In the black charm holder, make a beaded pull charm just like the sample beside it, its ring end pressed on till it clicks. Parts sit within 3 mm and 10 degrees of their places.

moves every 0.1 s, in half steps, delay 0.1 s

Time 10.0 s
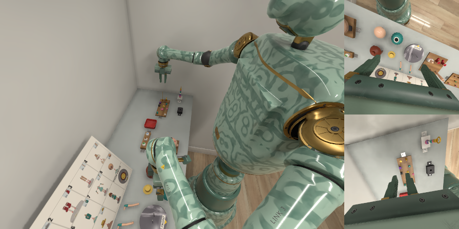C544 R494658501500600499599500485022e564600481 L502652314500600500501500400110e537592251

R502544499e502538506 L500544500499500498500e494538500
R502538499e502534506 L500540500e493534498
R500536500e501532508 L500536500e492530497
R500536500e501532508 L502534499e492532497
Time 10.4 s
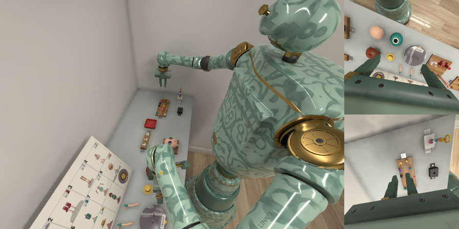C544 R495667501500600499599500485022e564608483 L502661314500600500501500400110e535600250

R500532500e502530510 L502532499e492530495
R502522499e504520509 L500524500e492520497
R502512499e503508507 L502514499e495510498
Re500500504 Le497500497
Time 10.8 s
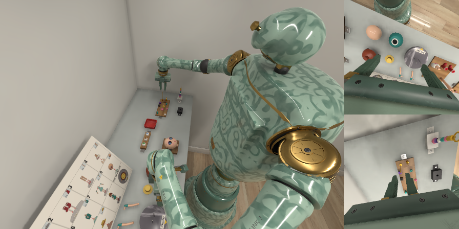C544 R494673501500600499599500485022e565614485 L502667314500600500500500400110e533606250

R502502499 L502502499
hold
hold
hold
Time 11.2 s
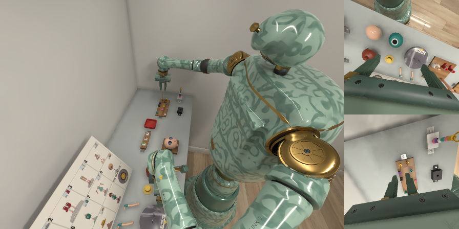C544 R495674501500600499599500485022e565614485 L502667314500600500501500400110e533606249

R499518503
R497536503
R497546503
R498550501503498501500
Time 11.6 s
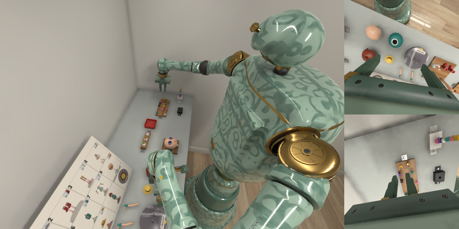C544 R494679501500600499599500485022e564616484 L502668314500600500501500400110e533606249

R500544500
R502534499
R502520499
R500508500 L500500500
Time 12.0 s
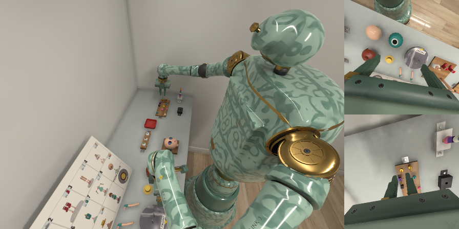C544 R494687501500600500599500486022e562620481 L502668314500600500501500400110e533606249

hold
hold
R502500499500500500478
hold
hold
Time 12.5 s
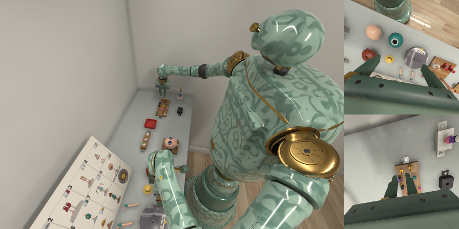C544 R494688501500600500599500486011e562620480 L502668314500600500501500400110e533606249

hold
hold
hold
R500482500
R500464500
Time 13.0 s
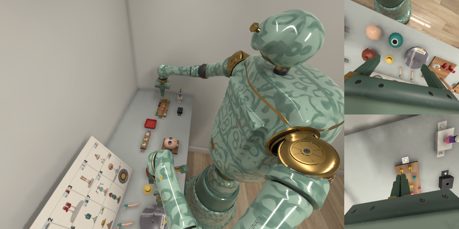C544 R494688501500600500599500486001e562620480 L502668314500600500501500400110e533606249

R500446500
R507438497
R530450478
R556468455
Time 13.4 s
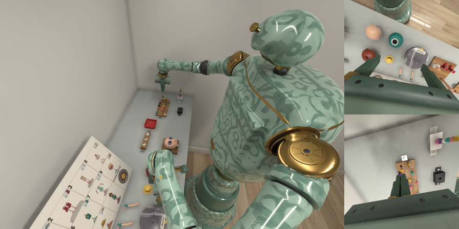C544 R495676501500600501599501486001e565616484 L502668314500600500501500400110e533606249

R574486442497502499500
R581498437
R582508434e566448526
R580512435e557452519
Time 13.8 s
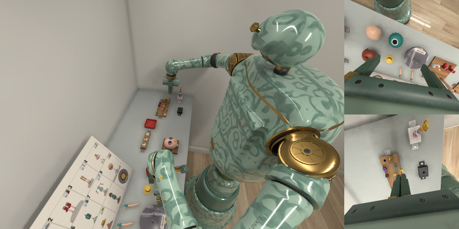C544 R510674488500600501599501485001e580607492 L502668314500600500501500400110e533606249

R577518438e549468509
R568522444e545492500
R553524458
R532522473
